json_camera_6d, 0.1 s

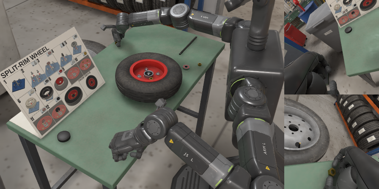R -146 -291 1756, 0 75 66, -32 -62 71, 14, tips 18 26 106, 17 68 108, 7 44 74, -10 40 66, -21 39 60. L -48 194 946, 0 75 66, 97 16 -19, 9, tips 18 -30 106, 18 -65 108, 6 -43 74, -10 -40 66, -22 -39 59. Base. Camera 940, 0 -75 -66
{"right": {"position": [-0.146, -0.291, 1.756], "rotation": [-0.946, 0.214, -0.243, -0.324, -0.625, 0.711], "gripper": 0.014, "thumb": [0.018, 0.026, 0.106], "index": [0.017, 0.068, 0.108], "middle": [0.007, 0.044, 0.074], "ring": [-0.010, 0.040, 0.066], "little": [-0.021, 0.039, 0.060]}, "left": {"position": [-0.048, 0.194, 0.946], "rotation": [0.243, -0.641, 0.728, 0.970, 0.157, -0.185], "gripper": 0.009, "thumb": [0.018, -0.030, 0.106], "index": [0.018, -0.065, 0.108], "middle": [0.006, -0.043, 0.074], "ring": [-0.010, -0.040, 0.066], "little": [-0.022, -0.039, 0.059]}, "base": [0.000, 0.000, 0.000]}

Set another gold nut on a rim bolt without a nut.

{"right": {"position": [-0.146, -0.290, 1.757], "rotation": [-0.946, 0.213, -0.243, -0.324, -0.625, 0.710], "gripper": 0.014, "thumb": [0.018, 0.026, 0.106], "index": [0.017, 0.068, 0.108], "middle": [0.007, 0.044, 0.074], "ring": [-0.010, 0.040, 0.066], "little": [-0.021, 0.039, 0.059]}, "left": {"position": [-0.048, 0.194, 0.945], "rotation": [0.243, -0.641, 0.728, 0.970, 0.158, -0.185], "gripper": 0.010, "thumb": [0.018, -0.030, 0.106], "index": [0.018, -0.064, 0.108], "middle": [0.006, -0.043, 0.074], "ring": [-0.010, -0.040, 0.066], "little": [-0.022, -0.039, 0.059]}, "base": [0.000, 0.000, 0.000]}
